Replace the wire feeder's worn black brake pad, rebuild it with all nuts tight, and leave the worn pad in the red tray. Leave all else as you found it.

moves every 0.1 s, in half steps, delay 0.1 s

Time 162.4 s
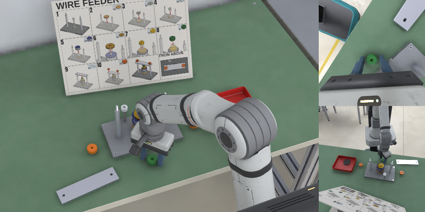C549 R499809464500600500409500541042e543692407

R500500500500500500467
hold
hold
hold
R499476502500490500500
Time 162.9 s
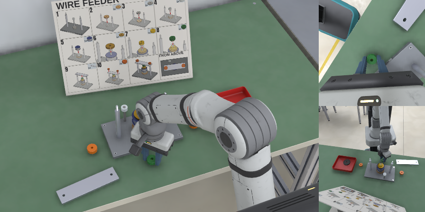C549 R498809464500600500409500541029e543692407

R499450506500480500500
R494424520500468500500
R491412534498460499500
R486408547498456499500
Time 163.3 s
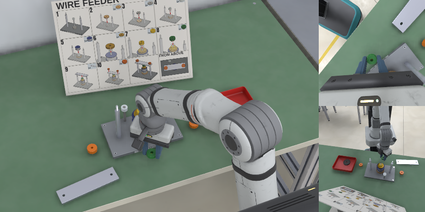C549 R498800466500600500404500529029e546691404

R483412554500456500500
R478422563500456500500
R477430569500456500500
R477444574500458500500
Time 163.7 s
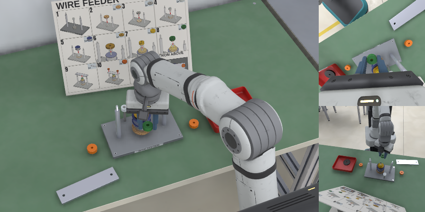C549 R494781477500600499400500497029e545692406

R480462568500462500500
R485498549500470500500
R491526525502478501500
R498526508502488501500
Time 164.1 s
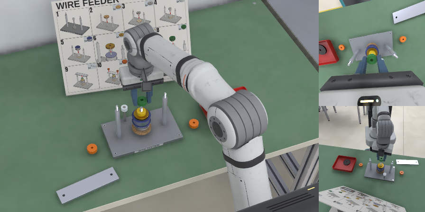C549 R490774491501600499404500471029e540696416

hold
hold
hold
R499500497
R501502498
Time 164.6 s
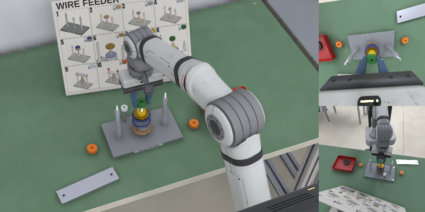C549 R490777492500600500406500466029e540697417

R500506500
R500508500
R500508500
R500508500
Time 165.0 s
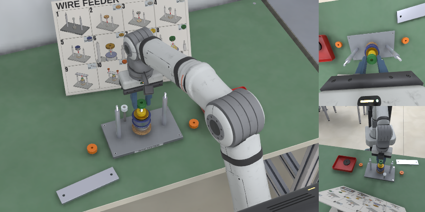C549 R490778492500600500406500466029e540697417

R500508500
R500510500
R500508500
R500508500
